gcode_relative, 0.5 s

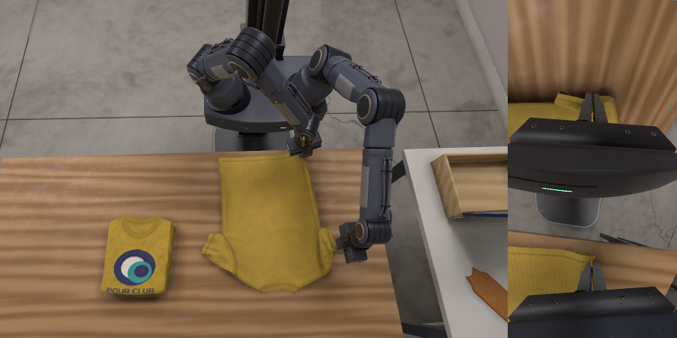R 290 121 851, -3 14 -99, -22 96 14, 3. L 642 196 883, 8 -8 -99, 100 1 8, 3. Base. Camera 750 -150 1892, -36 8 -93, 7 100 6

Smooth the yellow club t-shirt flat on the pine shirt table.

T1 G91 G1 X-0.3 Y-23.8 Z12.5 A5.5 B1.1 C-1.0 S0.8
T2 G91 G1 X-0.6 Y-55.2 Z25.5 A5.8 B-2.2 C0.5 S0.6
